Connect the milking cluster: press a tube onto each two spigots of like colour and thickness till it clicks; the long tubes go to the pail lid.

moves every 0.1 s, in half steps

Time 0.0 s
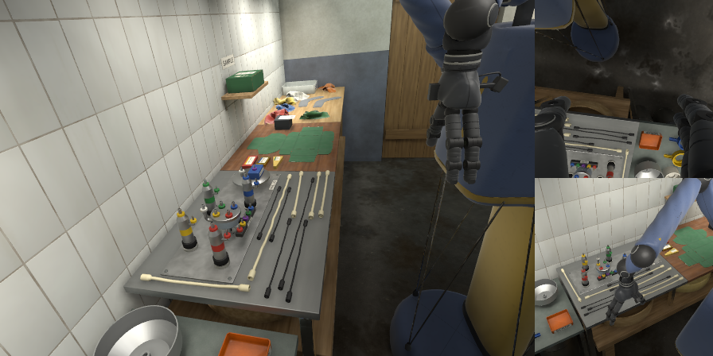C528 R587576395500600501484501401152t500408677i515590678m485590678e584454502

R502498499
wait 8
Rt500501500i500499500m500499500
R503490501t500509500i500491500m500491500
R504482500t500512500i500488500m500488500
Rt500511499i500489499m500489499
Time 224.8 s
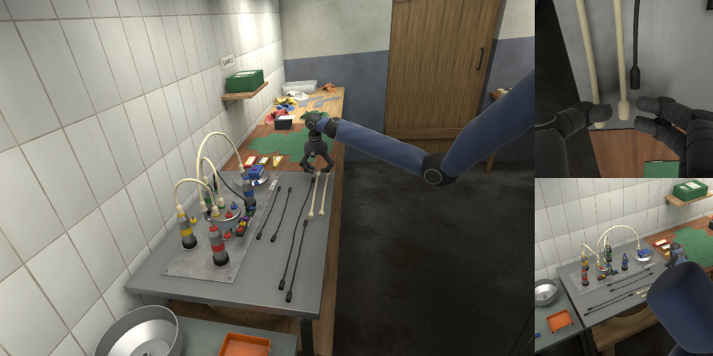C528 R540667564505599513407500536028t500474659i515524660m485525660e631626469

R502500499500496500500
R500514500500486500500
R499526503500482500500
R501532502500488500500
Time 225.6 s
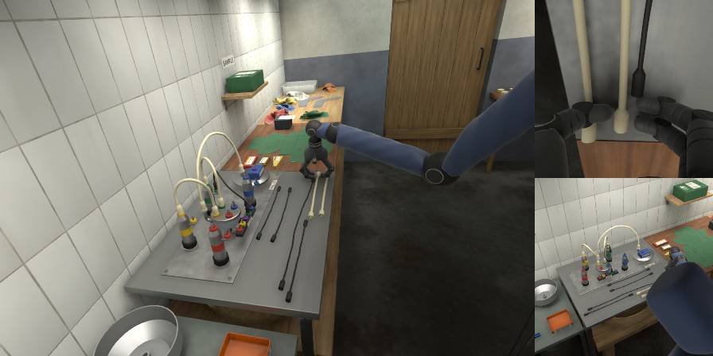C528 R540675565504599513404501527028t500474658i515524660m485525660e633626470

R502504499t500505500i500495500m500495500
R502502499t500505501
Rt500501500i500495500m500495500
Rt500499500i500495500m500495500
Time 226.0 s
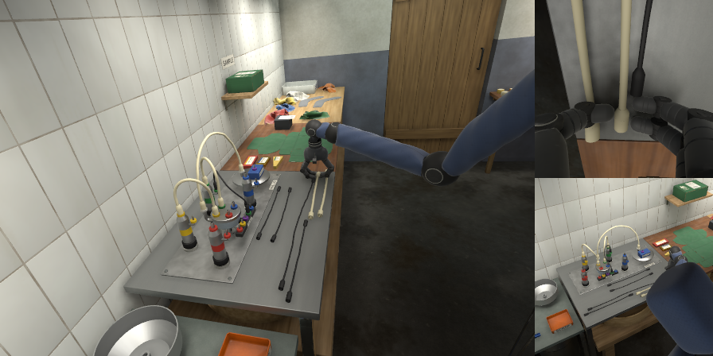C528 R540675565505599513404501527021t500476658i515519660m485520660e633626470

Ri500495500m500495500
R503500498i500495500m500495500
R503498498t500499501i500496500m500495500
Rt500503500i500499499m500499499
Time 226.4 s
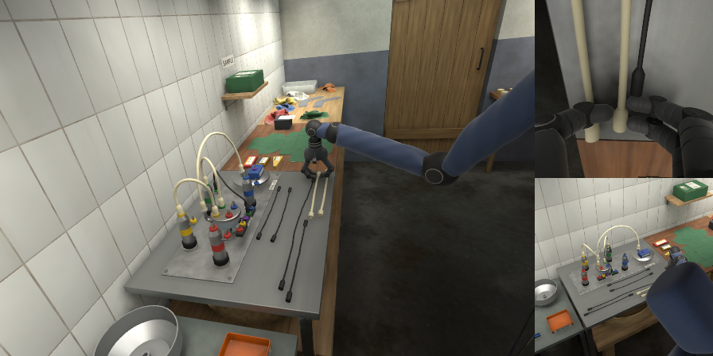C528 R540675565504599513404501527016t500475658i515514660m485514660e633626470

Rt500506499i500498498m500498498
Rt500509498i500496498m500496498
R501500497m500495498
Ri500496499
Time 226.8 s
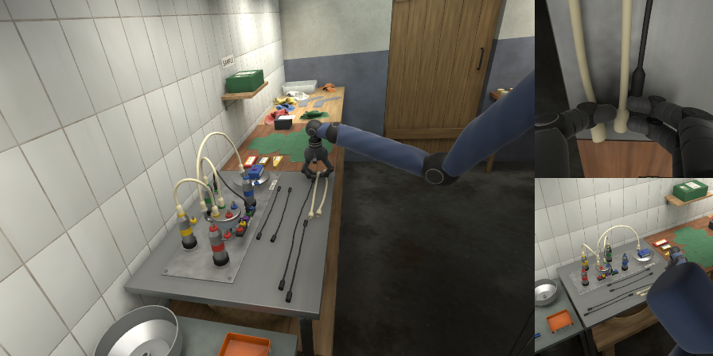C528 R540675565504599513404501526012t500479657i515513659m485514660e633626470

Rt500506499m500494498
Rt500506498i500495498
hold
Rt500506498m500494497
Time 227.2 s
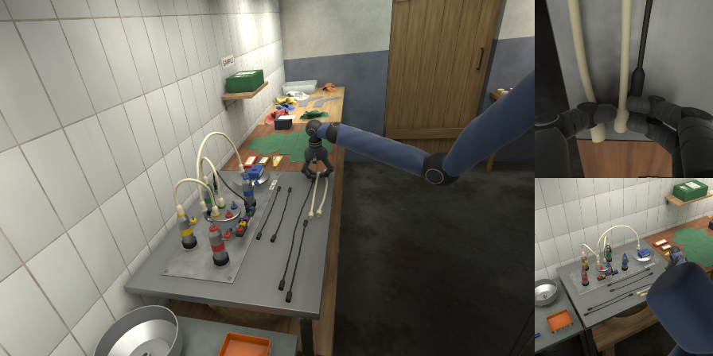C528 R540675565504599513404501526011t500480657i515512659m485514660e633626470

hold
hold
R502496499500500500500
R502498499t500503499i500501499m500499498
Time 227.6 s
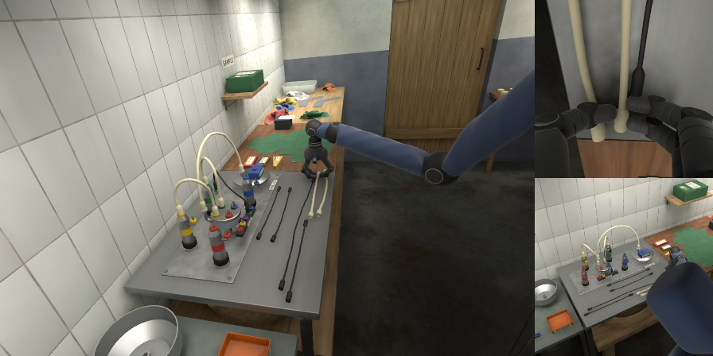C528 R540675565505599513404501526011t500480657i515512659m485514660e633626470

R501502497501500502500t500497501i500508501m500506500
Rt500494502i500512501m500510500
Rt500494502m500510500
Rt500494502m500506500
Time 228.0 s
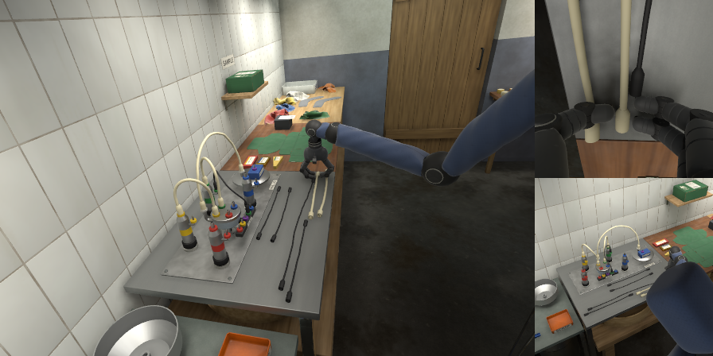C528 R540675565504599513404501526025t500475658i515523660m485524660e633626470

Rt500495501i500503500m500502500
Ri500503500
hold
R502498496t500498501
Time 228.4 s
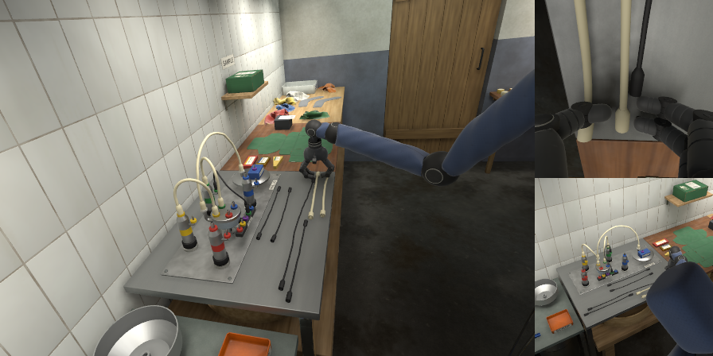C528 R540675565505599513404501526030t500473658i515526660m485525660e633626470

R502496496t500499501i500500501
R502494496i500499500
R502488496t500500501
R501480495t500501501
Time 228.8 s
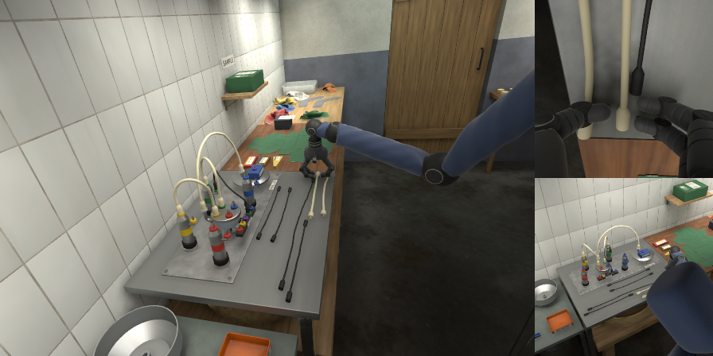C528 R540673565504599513404501526031t500472659i515525660m485525660e633626470

R501470493
R501464493t500502500
R501466495t500501499
R502480496t500501499
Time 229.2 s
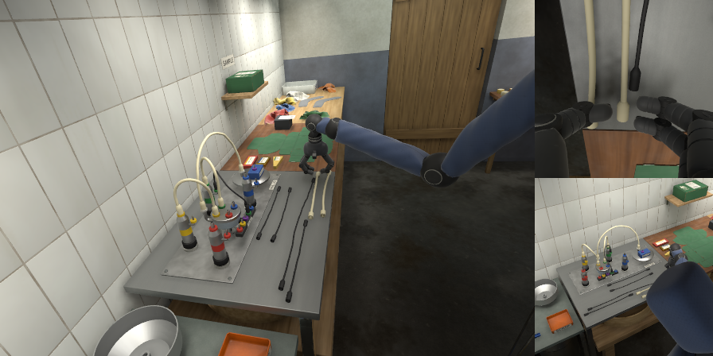C528 R540668564504599514404500526029t500473659i515525660m485525660e632626469

hold
hold
R502496499
hold
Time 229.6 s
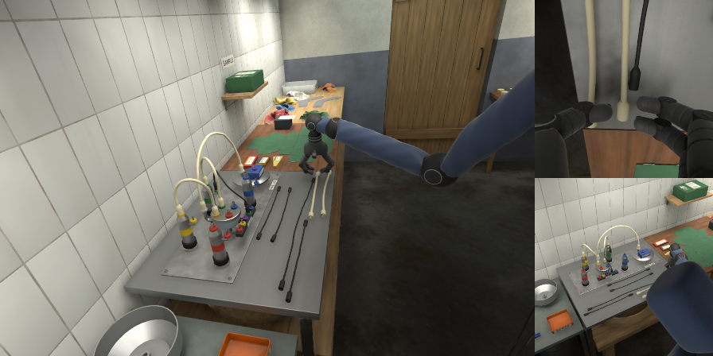C528 R540668564504599514404500526029t500474659i515525660m485525660e631626469

hold
hold
hold
hold
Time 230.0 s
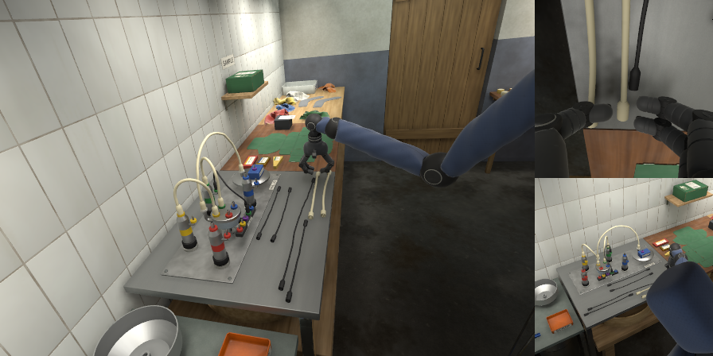C528 R540667564504599514404500526029t500474659i515525660m485525660e631626469

hold
hold
hold
R501504502492500498500
R499516505484498493500
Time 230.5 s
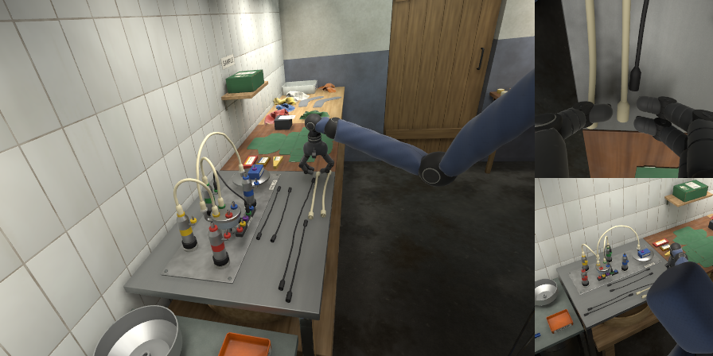C528 R540669564505599510404503526029t500474659i515525660m485525660e630625469

R497524506484498493500
R499528503
R504518500
R506508499
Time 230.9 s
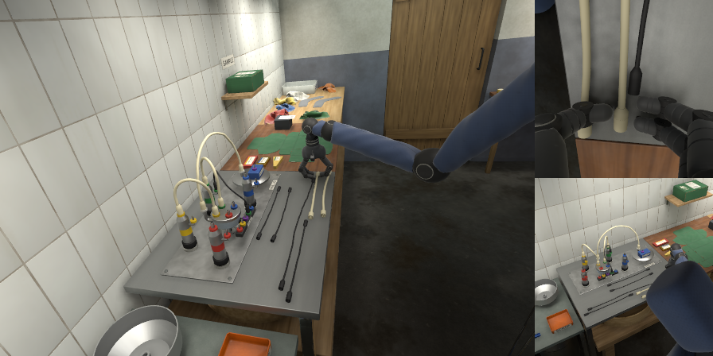C528 R540674565508600504404507525029t500474659i515525660m485525660e626622471

R503504498
R503506498t500501500i500498500m500499500
R502504499t500505500i500495500m500495500
hold
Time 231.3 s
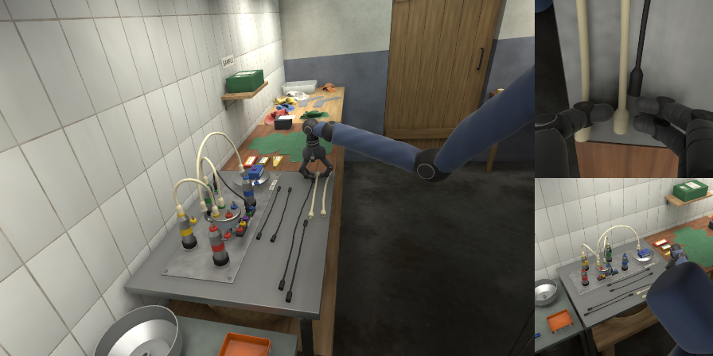C528 R540675565508600505404506526024t500476659i515522659m485522660e627622471

R503500498i500496501m500495500
R503498498t500503500i500496501m500495500
Rt500503500i500496500m500495500
Rt500504500i500495500m500495500
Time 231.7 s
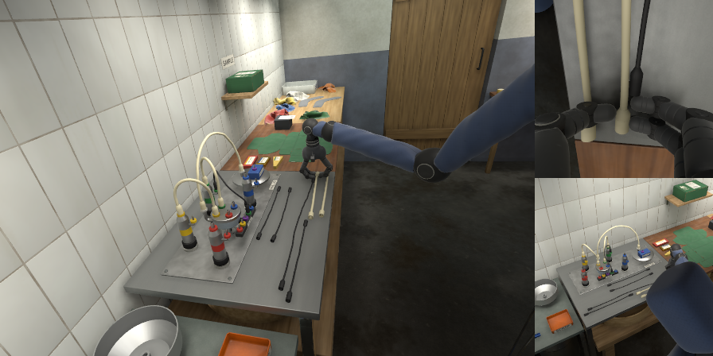C528 R540675565508600505404507526016t500479659i515517660m485517660e626622472

Rt500499499i500495500m500501500
Rt500500499i500500501m500499499
Rt500503499i500500499m500497499
Rt500506498i500499498m500495498
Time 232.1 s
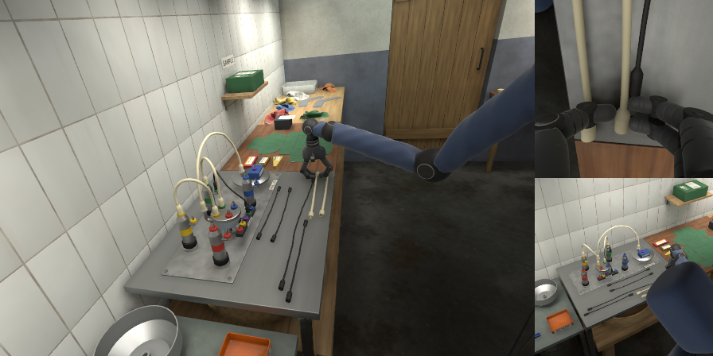C528 R540675565508600505404507525014t500479659i515515660m485517660e627622472

Ri500498498m500495498
Rt500505498i500497499m500495498
hold
R503500498
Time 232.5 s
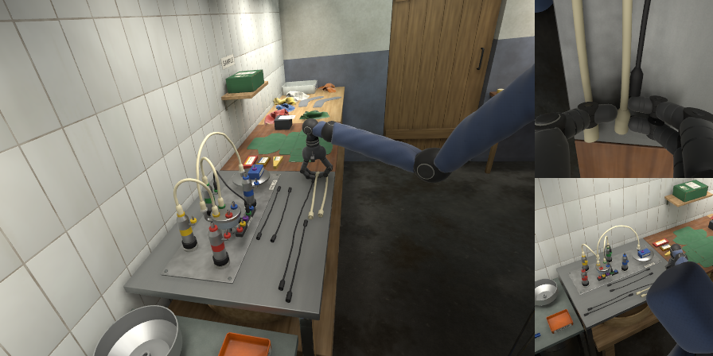C528 R540675565508600505404507525013t500480658i515515659m485516660e627622472

Rt500505498
hold
hold
hold
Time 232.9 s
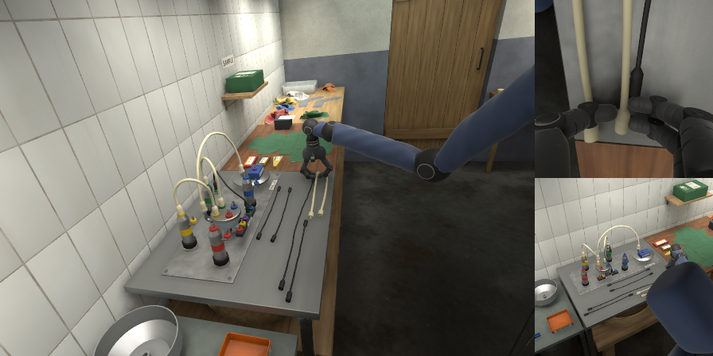C528 R540675565508600505404507525013t500480658i515515659m485516660e627622471

hold
hold
R494484494496502509500t500506497i500496498m500494498
R482474489491506517500t500510495i500493497m500491496
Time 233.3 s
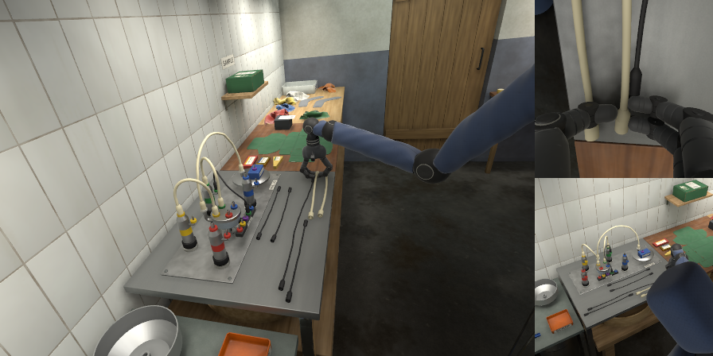C528 R539673565504600503404503527012t500481658i515514659m485516660e626623470

R464470481484510521500t500513493i500491495m500488494
R449470476477514520500t500513493i500491495
R439468473471518519500
R436468468470520520500i500491496
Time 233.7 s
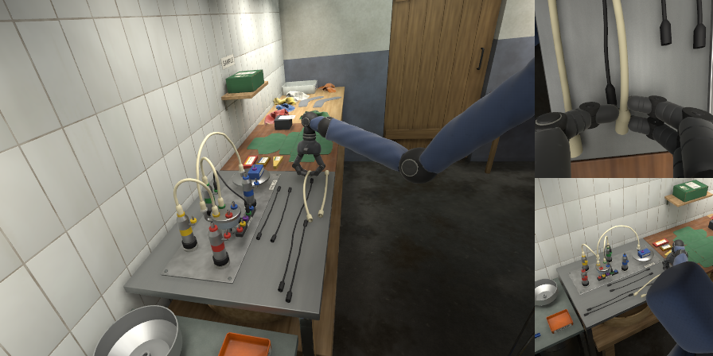C528 R527668560489598485407496537010t500482658i515513659m485516660e612618465

R434466464473516525500
R435464463477510532500
R438462464481504536500t500512494m500488495
R439462461485502538500
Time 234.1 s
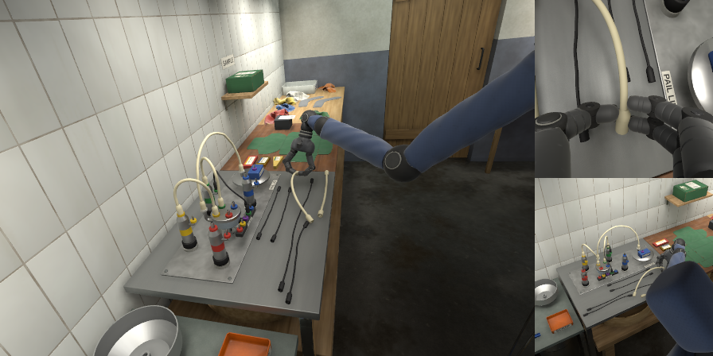C528 R512661552466589470413482545010t500482658i515513659m485516660e595610457

R439462461487502537500
R441462460485502538500
R444458463485504538500
R445458460484504537500
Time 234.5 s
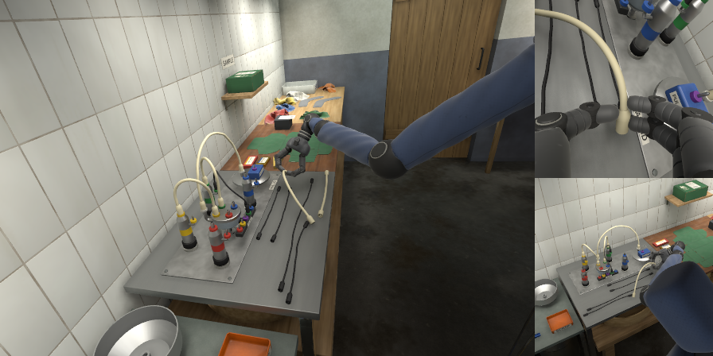C528 R498653543442572462422463550010t500482658i515513659m485516660e580600446

R444454458483504535500
R443454456480506534500
R445452456478508533500
R446450455476510530500
